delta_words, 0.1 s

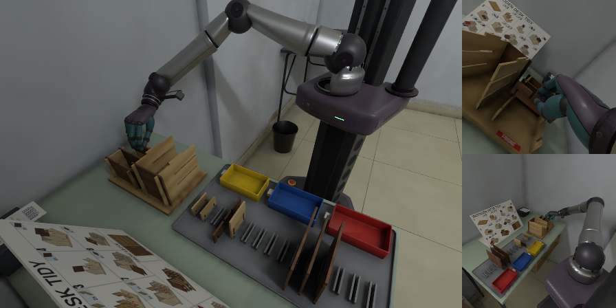R -317 463 593, -11 89 -43, -30 -45 -84, 0, tips 19 50 119, 21 65 127, 4 61 126, -10 40 66, -22 39 60. Base. Camera 558, -3 66 75, 100 5 0

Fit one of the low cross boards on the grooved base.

R left 1 down 15 tipright 1t500510495i500493498m500495498r500500500l500500500 B500500500
